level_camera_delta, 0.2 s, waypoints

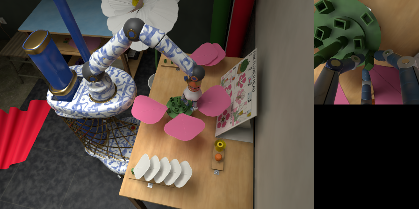R 66 1054 711, -10 99 1, 97 10 -20, 25, tips 0 -12 147, 21 12 147, -22 12 147. Base. Camera 1933, -9 82 56, 99 11 0

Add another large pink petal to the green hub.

R498490500501500503501t500500500i499500500m499500500 B500500500
